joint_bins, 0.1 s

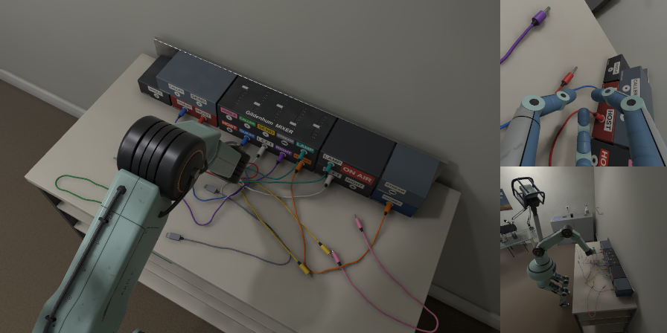R joints -1 48 96 -89 -51 93, 563 207 76, 29 78 -55, 91 -4 41, 25, tips 0 -20 147, 18 11 147, -17 10 147. Torso joints 234. Base. Camera 63 -262 1046, 46 24 -86, 48 -88 2

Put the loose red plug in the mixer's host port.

127 132 122 118 125 131 43 128 128 128 128 128 128 128 128 128 128 128 128 128
